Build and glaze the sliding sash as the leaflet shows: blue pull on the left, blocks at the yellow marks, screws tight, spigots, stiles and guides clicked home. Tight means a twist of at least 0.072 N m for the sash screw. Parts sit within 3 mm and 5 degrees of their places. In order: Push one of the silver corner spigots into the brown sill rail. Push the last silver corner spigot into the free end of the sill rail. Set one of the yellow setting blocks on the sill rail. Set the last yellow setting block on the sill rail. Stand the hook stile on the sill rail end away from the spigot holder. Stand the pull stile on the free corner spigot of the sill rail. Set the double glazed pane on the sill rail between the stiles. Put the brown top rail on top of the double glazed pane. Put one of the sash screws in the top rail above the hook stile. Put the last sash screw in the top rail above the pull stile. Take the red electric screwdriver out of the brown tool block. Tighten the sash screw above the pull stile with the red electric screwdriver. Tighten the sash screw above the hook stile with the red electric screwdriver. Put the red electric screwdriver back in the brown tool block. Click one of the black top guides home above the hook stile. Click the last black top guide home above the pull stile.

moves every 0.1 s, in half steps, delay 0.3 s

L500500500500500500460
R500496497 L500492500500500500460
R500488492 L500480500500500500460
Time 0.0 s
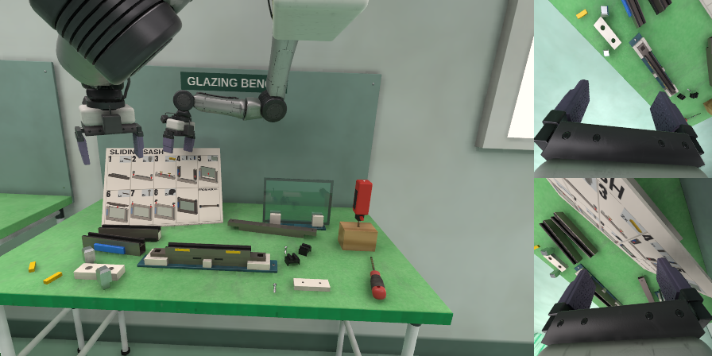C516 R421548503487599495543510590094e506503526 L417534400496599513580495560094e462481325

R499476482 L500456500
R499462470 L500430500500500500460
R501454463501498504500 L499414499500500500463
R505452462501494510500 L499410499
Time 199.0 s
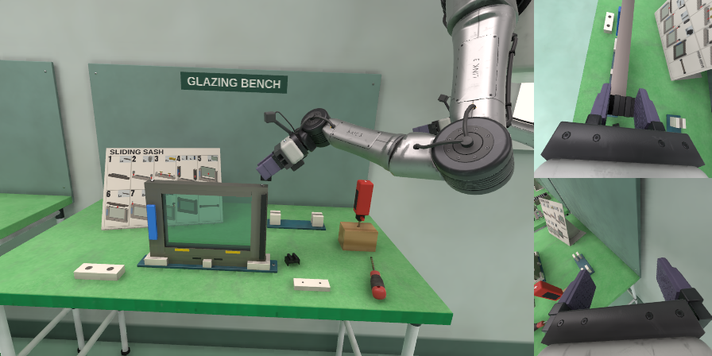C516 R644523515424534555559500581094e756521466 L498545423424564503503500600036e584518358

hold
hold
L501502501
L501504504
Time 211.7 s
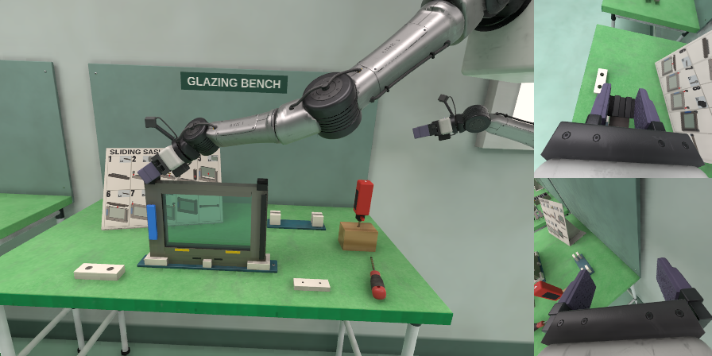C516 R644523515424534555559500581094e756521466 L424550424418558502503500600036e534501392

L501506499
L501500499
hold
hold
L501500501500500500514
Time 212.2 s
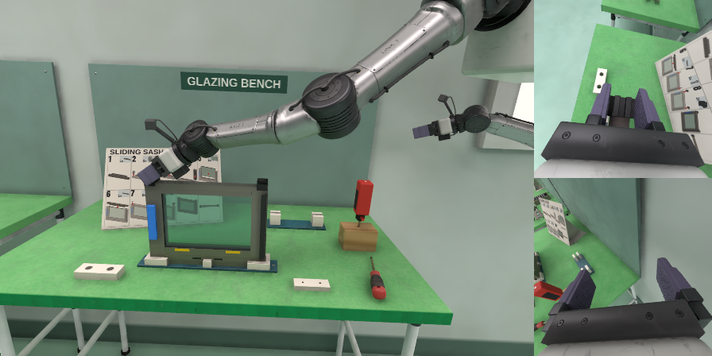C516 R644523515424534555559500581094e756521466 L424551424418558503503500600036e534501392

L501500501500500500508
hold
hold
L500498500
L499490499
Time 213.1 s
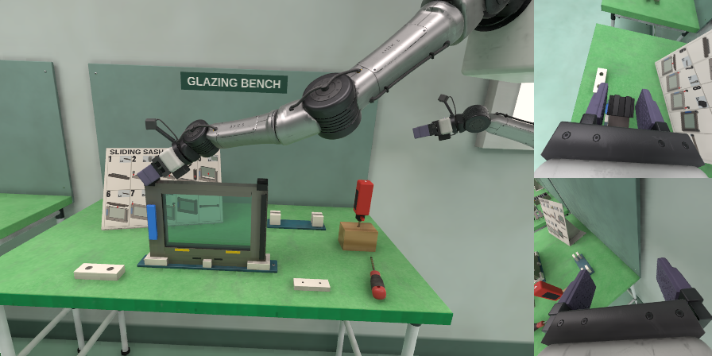C516 R644523515424534555559500581094e756521466 L424550424418558502503500600044e534501392

L500404500500500500540e491474462
L497396500500500500540e485464462
L499400501500500500538e484464469
L500422500e486470477
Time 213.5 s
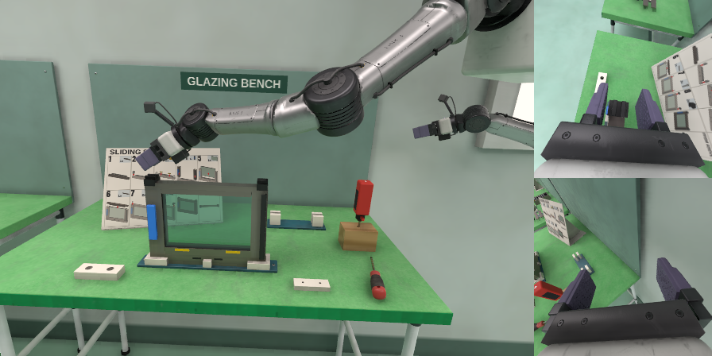C516 R644523515424534555559500581094e756521466 L424538424418558502503500600046e533499386

L500450500e492480489
L500478500e496490496
Le499498499
L500500500
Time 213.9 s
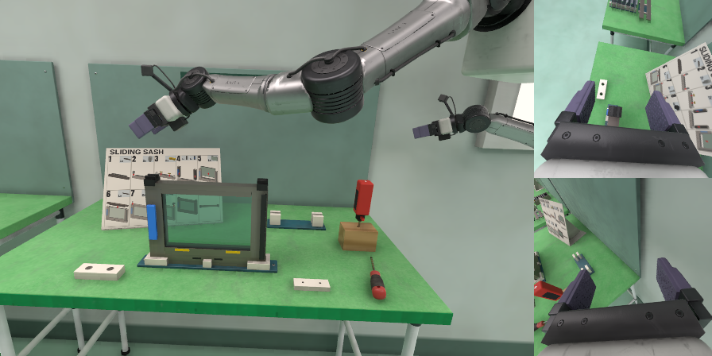C516 R644523515424534555559500581094e756521466 L424519425418557502503500600082e531492379

hold
hold
hold
hold
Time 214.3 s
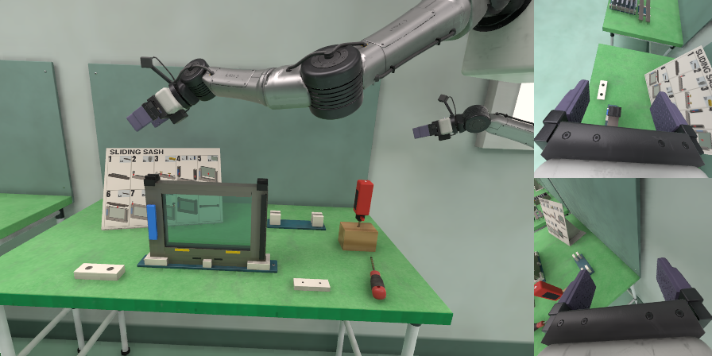C516 R644523515424534555559500581094e756521466 L424516425418557502503500600093e530491378

hold
hold
hold
hold
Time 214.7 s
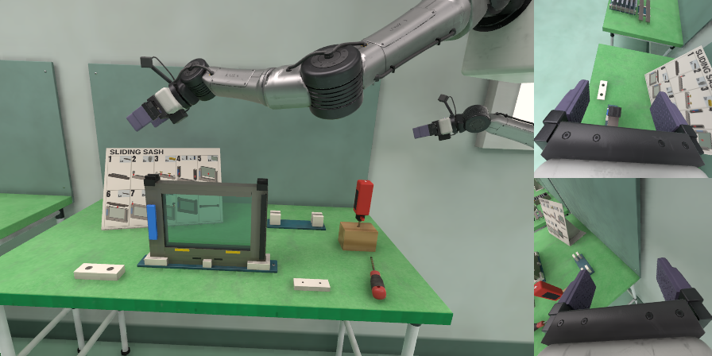C516 R644523515424534555559500581094e756521466 L424516424418557502503500600093e530491378

hold
hold
hold
hold
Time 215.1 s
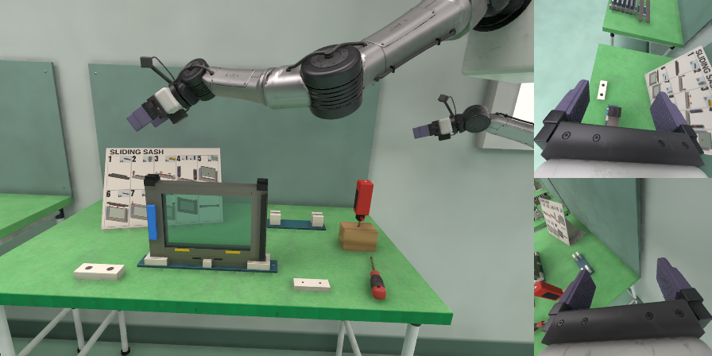C516 R644523515424534555559500581094e756521466 L424516424418557502503500600093e530491378

done
